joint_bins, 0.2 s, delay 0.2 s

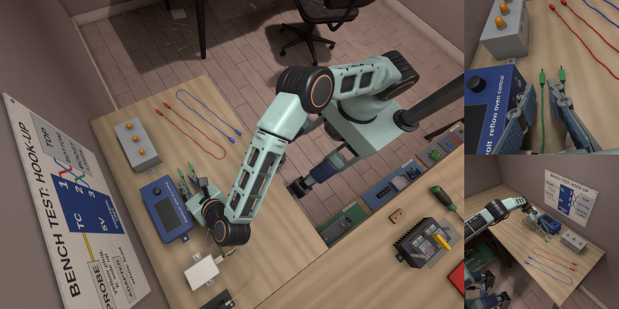R joints 12 70 42 68 91 -87 130, 672 -98 53, 10 -74 -67, -99 -14 1, 24. Torso joints 344. Camera 682 101 744, -26 -28 -93, -84 54 7

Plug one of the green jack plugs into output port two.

130 132 125 126 126 133 127 44 128
